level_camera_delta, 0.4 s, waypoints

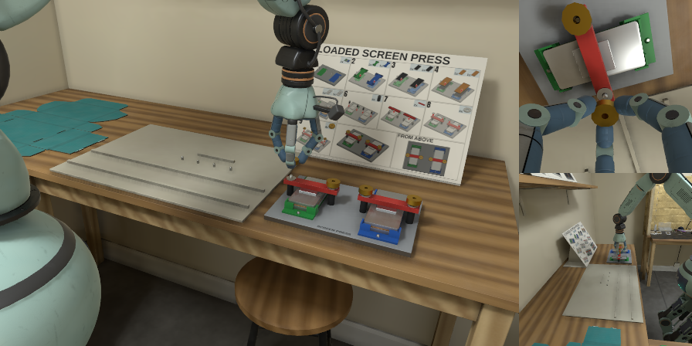R 74 329 774, 0 100 0, -95 0 -31, 21, tips 0 -19 146, 16 9 146, -17 9 146. Base. Camera 424, 1 42 91, 100 -3 0

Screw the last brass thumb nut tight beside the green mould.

R500501501500500500486t500510495i487493493m512492494 B500500500
